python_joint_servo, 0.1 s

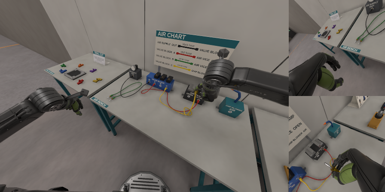R joints 100 55 -90 120 -114 101 0, 498 -258 292, 64 25 -73, -14 -89 -43, 8, tips 15 34 124, 24 58 125, 4 57 125, -11 43 56, -22 42 51. L joints 20 74 -16 132 45 -92 71, 403 373 202, 0 1 -100, -86 -51 -1, 28, tips 15 -25 124, 24 -68 125, 7 -68 125, -10 -41 66, -21 -40 59. Torso joints 456. Base. Camera 104 5 628, 71 4 -70, 5 -100 0
right.servo_j([1.745, 0.955, -1.577, 2.097, -1.983, 1.760, -0.004])
right.gripper.move(0.008)
right.move_thumb(0.015, 0.034, 0.124)
right.move_index(0.024, 0.058, 0.125)
right.move_middle(0.004, 0.057, 0.125)
right.move_ring(-0.011, 0.043, 0.056)
right.move_little(-0.022, 0.042, 0.051)
left.servo_j([0.346, 1.291, -0.281, 2.301, 0.789, -1.614, 1.239])
left.gripper.move(0.028)
left.move_thumb(0.015, -0.025, 0.124)
left.move_index(0.024, -0.068, 0.125)
left.move_middle(0.007, -0.068, 0.125)
left.move_ring(-0.010, -0.041, 0.066)
left.move_little(-0.021, -0.040, 0.059)
torso.move(0.456)
base.move(0.000, 0.000, 0.000)

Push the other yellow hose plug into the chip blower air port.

right.servo_j([1.747, 0.954, -1.570, 2.031, -1.935, 1.790, -0.001])
right.gripper.move(0.000)
right.move_thumb(0.019, 0.060, 0.113)
right.move_index(0.021, 0.044, 0.119)
right.move_middle(0.005, 0.043, 0.117)
right.move_ring(-0.011, 0.044, 0.055)
left.move_thumb(0.015, -0.025, 0.125)
left.move_middle(0.007, -0.069, 0.125)
